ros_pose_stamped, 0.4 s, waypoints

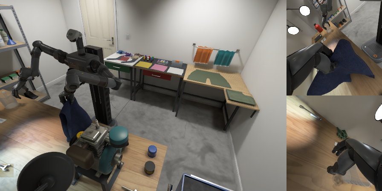R 508 -329 184, -1 -1 -100, 100 -8 -1, 51, tips 17 13 123, 27 80 125, 6 80 124, -16 80 121. L 514 304 333, 0 6 -100, -5 100 6, 0, tips 17 -46 120, 25 -61 125, 6 -62 125, -13 -55 121. Base. Camera 1013 1048 956, -76 -30 -57, -40 91 6
right_pose: {position: {x: 0.5083, y: -0.3293, z: 0.1837}, orientation: {x: -0.734, y: -0.679, z: 0.007, w: 0.001}}
right_gripper: {position: 0.0506}
right_thumb: {thumb_x: 0.0168, thumb_y: 0.0130, thumb_z: 0.1234}
right_index: {index_x: 0.0266, index_y: 0.0799, index_z: 0.1246}
right_middle: {middle_x: 0.0056, middle_y: 0.0803, middle_z: 0.1244}
right_ring: {ring_x: -0.0155, ring_y: 0.0799, ring_z: 0.1209}
left_pose: {position: {x: 0.5139, y: 0.3039, z: 0.3335}, orientation: {x: 0.026, y: -0.999, z: -0.030, w: 0.002}}
left_gripper: {position: 0.0000}
left_thumb: {thumb_x: 0.0173, thumb_y: -0.0455, thumb_z: 0.1197}
left_index: {index_x: 0.0248, index_y: -0.0609, index_z: 0.1247}
left_middle: {middle_x: 0.0056, middle_y: -0.0616, middle_z: 0.1248}
left_ring: {ring_x: -0.0133, ring_y: -0.0553, ring_z: 0.1208}
base: {forward: 0.0000, left: 0.0000, turn_left: 0.000}

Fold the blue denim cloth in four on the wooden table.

right_pose: {position: {x: 0.5080, y: -0.3295, z: 0.1838}, orientation: {x: -0.734, y: -0.679, z: 0.006, w: 0.001}}
left_pose: {position: {x: 0.5114, y: 0.3358, z: 0.3637}, orientation: {x: 0.026, y: -1.000, z: -0.011, w: 0.001}}
left_thumb: {thumb_x: 0.0213, thumb_y: -0.0695, thumb_z: 0.1066}
left_index: {index_x: 0.0227, index_y: -0.0404, index_z: 0.1162}
left_middle: {middle_x: 0.0056, middle_y: -0.0509, middle_z: 0.1202}
left_ring: {ring_x: -0.0135, ring_y: -0.0552, ring_z: 0.1211}
